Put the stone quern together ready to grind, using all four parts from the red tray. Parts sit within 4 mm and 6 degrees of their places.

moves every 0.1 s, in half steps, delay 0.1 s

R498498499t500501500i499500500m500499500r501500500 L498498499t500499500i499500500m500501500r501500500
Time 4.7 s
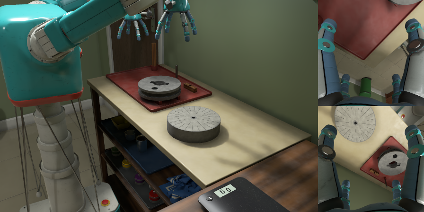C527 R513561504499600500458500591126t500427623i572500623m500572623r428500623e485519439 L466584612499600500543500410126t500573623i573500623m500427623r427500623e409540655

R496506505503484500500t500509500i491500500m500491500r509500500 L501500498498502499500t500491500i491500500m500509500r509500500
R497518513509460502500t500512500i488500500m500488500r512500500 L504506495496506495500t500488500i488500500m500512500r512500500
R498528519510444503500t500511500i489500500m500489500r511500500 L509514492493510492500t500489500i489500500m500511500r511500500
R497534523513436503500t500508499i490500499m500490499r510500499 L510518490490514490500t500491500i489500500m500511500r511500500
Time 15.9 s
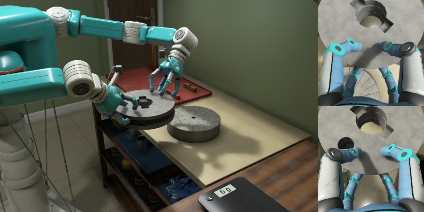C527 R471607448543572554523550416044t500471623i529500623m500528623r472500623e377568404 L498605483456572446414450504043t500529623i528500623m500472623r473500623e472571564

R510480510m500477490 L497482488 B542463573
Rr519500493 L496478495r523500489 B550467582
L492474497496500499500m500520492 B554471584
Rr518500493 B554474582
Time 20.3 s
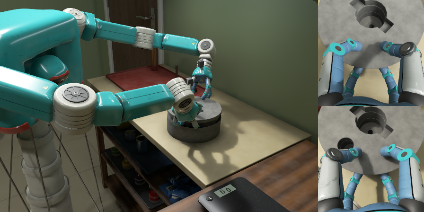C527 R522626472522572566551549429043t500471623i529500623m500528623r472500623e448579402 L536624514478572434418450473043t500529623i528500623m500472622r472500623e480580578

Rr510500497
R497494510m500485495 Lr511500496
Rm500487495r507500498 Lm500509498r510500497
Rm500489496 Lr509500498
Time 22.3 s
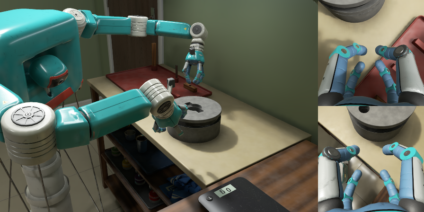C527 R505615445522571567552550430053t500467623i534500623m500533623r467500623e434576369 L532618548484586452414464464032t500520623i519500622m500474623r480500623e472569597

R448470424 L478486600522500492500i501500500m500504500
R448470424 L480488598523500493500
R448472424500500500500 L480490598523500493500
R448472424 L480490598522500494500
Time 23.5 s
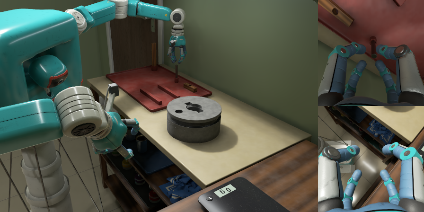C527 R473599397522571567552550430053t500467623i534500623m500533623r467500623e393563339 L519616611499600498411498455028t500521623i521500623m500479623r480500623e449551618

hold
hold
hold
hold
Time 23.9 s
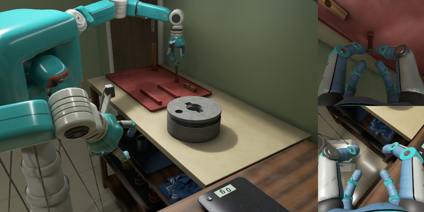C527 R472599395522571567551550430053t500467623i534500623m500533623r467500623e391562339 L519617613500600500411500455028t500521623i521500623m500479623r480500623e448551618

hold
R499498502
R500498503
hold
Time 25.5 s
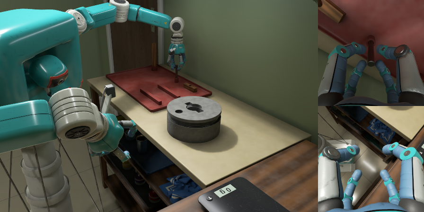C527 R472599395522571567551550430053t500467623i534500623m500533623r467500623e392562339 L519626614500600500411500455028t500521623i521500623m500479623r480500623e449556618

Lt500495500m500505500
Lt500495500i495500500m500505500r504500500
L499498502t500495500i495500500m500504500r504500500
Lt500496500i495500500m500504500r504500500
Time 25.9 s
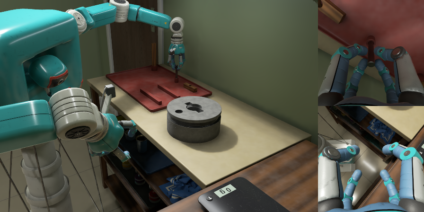C527 R473599395522571567551550430053t500467623i534500623m500533623r467500623e392562339 L519626614500600500411500455017t500515623i516500623m500485623r483500623e449555618

Lr504500500
Lt500495497i493500496m500508496r507500497
Lt500490494i487500492m500514492r513500493
Lt500490494i486500492m500515491r513500492
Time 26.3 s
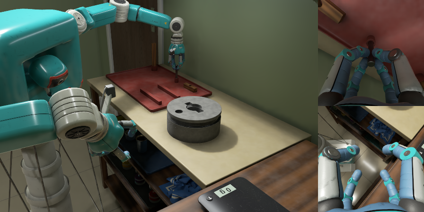C527 R473599395522571567551550430053t500467623i534500623m500533623r467500623e392562339 L519626614500600500411500455010t500512623i512500623m500488623r488500623e449556618

Lt500490495r513500493
Lt500487493i483500490m500519489r517500490
Li482500489m500520488r518500489
Li483500490r517500490
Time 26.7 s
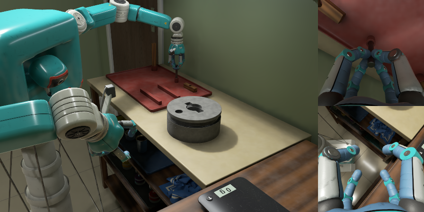C527 R473599395522571567551550430053t500467623i534500623m500533623r467500623e392562339 L519626614500600500411500455007t500510622i510500622m500490622r489500622e449556618

Lt500488493i484500491m500517489r516500491
Lt500490494i486500492m500515491r514500492
L500480500t500490495i487500493r513500493
L500460500t500491495i488500493m500514492r512500493
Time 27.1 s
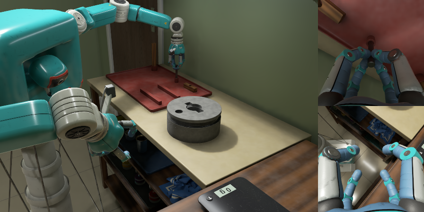C527 R473599395522571567551550430053t500467623i534500623m500533623r467500623e392562339 L519626614500600500411500455006t500510622i510500622m500490622r489500622e449556618

L498444496i489500494m500513493r511500494
L499438489t500492495i490500494m500512493r510500494
L502442461t500492496i490500495m500511494r510500495
L504454430t500493496i491500495r509500495
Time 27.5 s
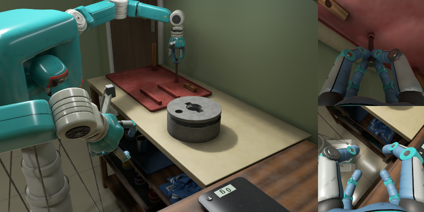C527 R473599395522571567551550430053t500467623i534500623m500533623r467500623e392562339 L519618613500600500411500455007t500510622i510500622m500490622r489500622e448551618

L506464408t500492496r510500495
L506468398
L507472394r509500495e534506479
L507476394
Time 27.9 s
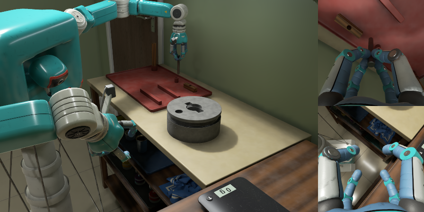C527 R473599395522571567551550430053t500467623i534500623m500533623r467500623e392562339 L521608594499600500411500455007t500510622i510500622m500490622r489500622e452551616

L507478394498498499500
L507478394
L507478394t500493497i492500496m500510495r508500496
L505482392
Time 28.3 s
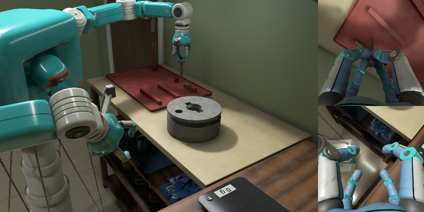C527 R473599395522571567551550430053t500467623i534500623m500533623r467500623e392562339 L523604571500600500411500454007t500510623i510500622m500490622r489500622e462554609

L505484392
L505484392t500494497i493500497m500509496r507500497
L505484392t500495497i495500497m500507496r505500497
L505486392t500496498i496500498m500506497r504500498
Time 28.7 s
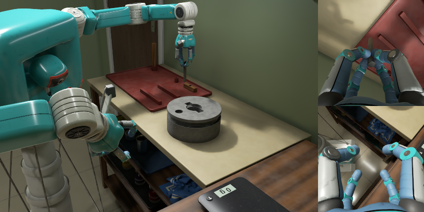C527 R473599395522571567551550430053t500467623i534500623m500533623r467500623e392562339 L524600547500600500411500455007t500510623i510500622m500489623r489500622e473557597

L505488395t500497498i497500498m500505497r503500498
L505488392
L505490392t500496498i496500498m500506497r504500498
L505494392t500494497i494500497m500508496r507500497
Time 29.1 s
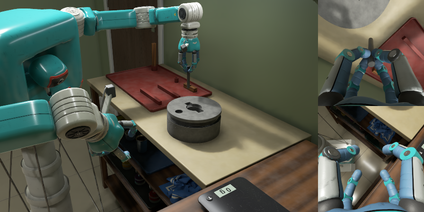C527 R473599395522571567551550430053t500467623i534500623m500533623r467500623e392562339 L526598524499600500411500454008t500511623i511500622m500489623r488500622e483559580

L504498394t500492496i490500495m500512494r510500495
L504502397
L503510418
L502518446i492500496m500510495r509500496
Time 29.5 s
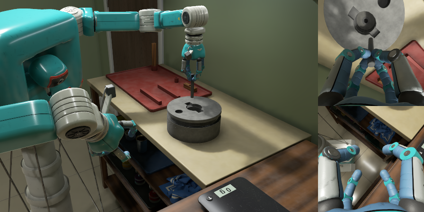C527 R473599395522571567551550430053t500467623i534500623m500533623r467500623e392562339 L528598500499600500411499454007t500510623i510500622m500490623r489500622e489559559

L500512474t500493496r508500496
L499502492i493500496m500509495
Lt500494497i493500497r507500497
Li494500497
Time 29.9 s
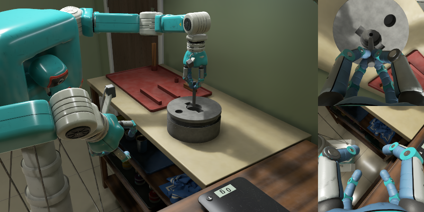C527 R473599395522571567551550430053t500467623i534500623m500533623r467500623e392562339 L528602492499600500411500454007t500510623i510500622m500489623r489500622e490560552

hold
Lm500508496
L498502503t500495497i495500497r506500497
L499516507m500507496r505500497
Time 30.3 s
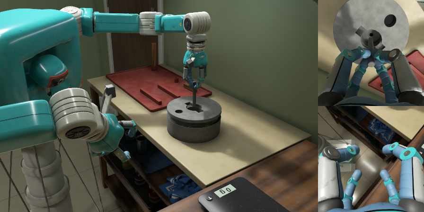C527 R473599395522571567551550430053t500467623i534500623m500533623r467500623e392562339 L528602493500600500411500454008t500510623i510500622m500489623r489500622e490560552

L500530510
L499538512t500494497i494500497m500508496r506500496
L498540509t500492496i491500496m500511494r509500495
L498536503t500491495i489500494m500513493r512500494
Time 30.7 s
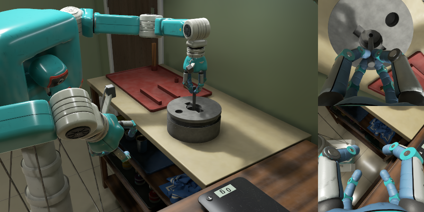C527 R473599395522571567551550430053t500467623i534500623m500533623r467500623e392562339 L529608494500600500411500454008t500510622i510500622m500489622r489500622e489563554

L497532500t500490495i488500494m500514492r512500494
L497526500i489500494
L497524500t500491495m500513493r511500494
L497528500i490500495m500512494r510500495
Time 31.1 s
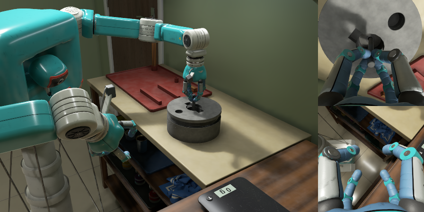C527 R473599395522571567551550430053t500467623i534500623m500533623r467500623e392562339 L529615495500600500411500454007t500510622i510500622m500490622r489500622e489567555

L498538503t500492496i491500496r509500496
L498546506i488500494r510500495
L498538506i487500493m500513493
hold
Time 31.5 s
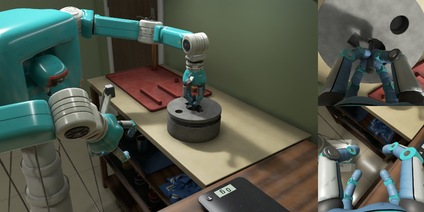C527 R472599395522571567551550430053t500467623i534500623m500533623r467500623e392562339 L529619494500600500411500454007t500510622i510500622m500490622r490500621e489569554

Li488500493
L498518506
hold
L498512506
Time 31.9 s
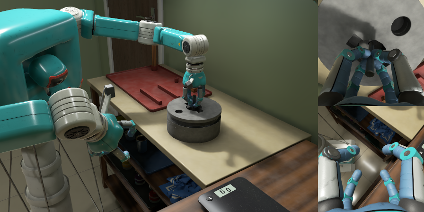C527 R472599395522571567552550430053t500467623i534500623m500533623r467500623e392562339 L529620494501600499411500454006t500510622i511500622m500490622r490500621e488569554

L496496505t500491495i487500493m500513493r511500494
L496476505
L499456502
L499442502r511500494
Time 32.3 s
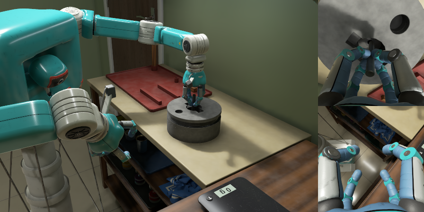C527 R473599395522571567551550430053t500467623i534500623m500533623r467500623e392562339 L528619495500600500411500454007t500510622i511500622m500490622r490500621e489568555

L499442502
L500446500i488500494r510500494
L498450499
L497460500
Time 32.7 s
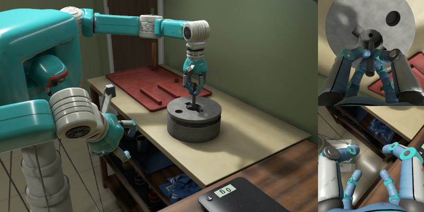C527 R473599395522571567551550430053t500467623i534500623m500533623r467500623e392562339 L529609495500600500411500454007t500510622i511500622m500490622r490500621e489562555

Lt500492496m500512494r510500495
L499492502i489500494
Lr509500495
Lm500511494
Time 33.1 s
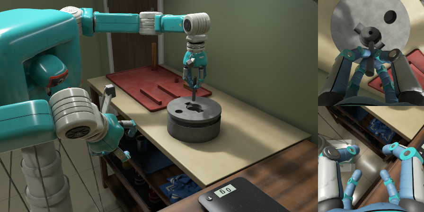C527 R473599395522571567551550430053t500467623i534500623m500533623r467500623e392562339 L528603495500600500411500454007t500510623i511500622m500490622r490500621e490560554

L497504500497500500500t500493496i491500495r508500496
L499522502490500500500i491500496m500510495r507500496
L500538503486500499500t500494496i492500496
L499548502486500499500m500509495
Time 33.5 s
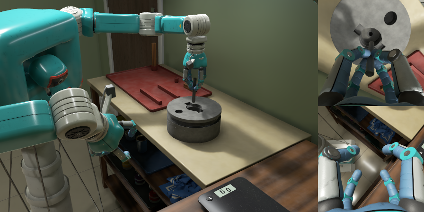C527 R473599395522571567551550430053t500467623i534500623m500533623r467500623e392562339 L529605495500600497411498454007t500510623i511500622m500489622r490500621e489562556

L497548500489500501500m500510495
L497542500t500492496i489500494m500512493r509500495
L499534502t500490495i486500492m500515491r512500493
L500530500t500489494i485500491r513500492
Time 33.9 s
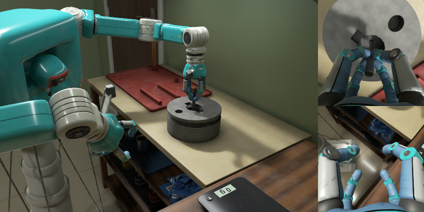C527 R473599395522571567551550430053t500467623i534500623m500533623r467500623e392562339 L529615495499599489411494455007t500510622i511500622m500490622r490500621e488568560

L498528499i486500492m500515491r513500493
L497526500t500490494r512500493
L496526502
L498526503t500490494i486500492m500515491r513500493
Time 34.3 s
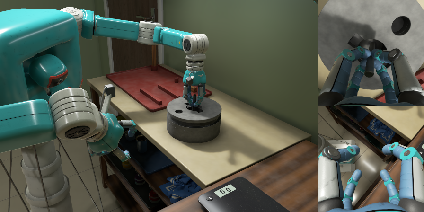C527 R472599395522571567552550430053t500467623i534500623m500533623r467500623e392562339 L529620494500599489411495455006t500510622i510500622m500490622r490500621e488571559

Lt500488493i483500489m500518489r515500491
Lt500486492i480500487m500521487r518500489
Lt500485491i478500486m500522486r519500488
L499518502t500484490i477500485m500523485r520500487
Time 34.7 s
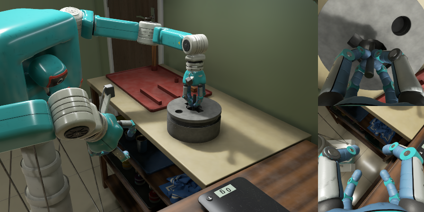C527 R472599395522571567552550430053t500467623i534500623m500533623r467500623e392562339 L529621494500599488411495455006t500510622i510500621m500490621r491500620e488571560

L499504502
L499486502
L499466502
L497448500
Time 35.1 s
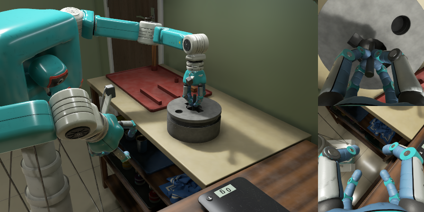C527 R473599395522571567551550430053t500467623i534500623m500533623r467500623e392562339 L529620495499599489411494455006t500510622i510500622m500490622r491500620e488570559

L497444500t500485491i478500486m500522486r519500488
L499446502
L499452502t500486491i479500486m500521486
L497462500t500486492i480500487m500520487r518500489
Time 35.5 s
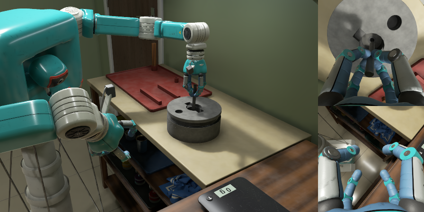C527 R473599395522571567551550430053t500467623i534500623m500533623r467500623e392562339 L529609495499599489411494455006t500510622i510500622m500490622r490500620e489565560

L497480500t500487492i481500488m500519488r517500490
Li482500488r516500490
Lt500488493i482500489m500518489r515500491
Li483500489
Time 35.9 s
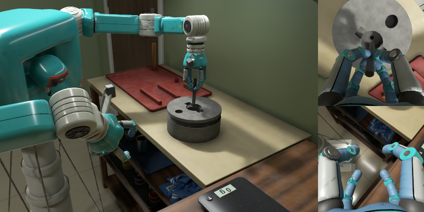C527 R473599395522571567551550430053t500467623i534500623m500533623r467500623e392562339 L529605495499599489411494455006t500510622i510500622m500490622r490500621e489563559

L498502499501500498500t500489494i484500490m500517490r514500492
L497518498508500493500
L497534498509502492500m500516490e500522490
L497538500506500495500i485500491m500516491r513500493
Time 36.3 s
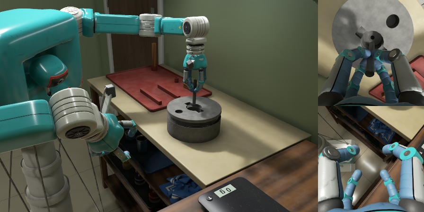C527 R473599395522571567551550430053t500467623i534500623m500533623r467500623e392562339 L529607495501600492411497455007t500510622i510500622m500490622r490500621e489563559

L497536500t500490494m500515491
L497532500t500490495i486500492m500515492r512500493
L497528500t500491495m500514492
L499526502i487500492
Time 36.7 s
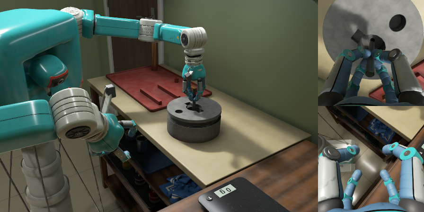C527 R473599395522571567551550430053t500467623i534500623m500533623r467500623e392562339 L529615494503600495411500455007t500510622i510500622m500490622r490500621e488568558

L499526502i488500493m500513493r511500494
L497524500t500492495
L497520500t500492496m500512494r510500495
hold
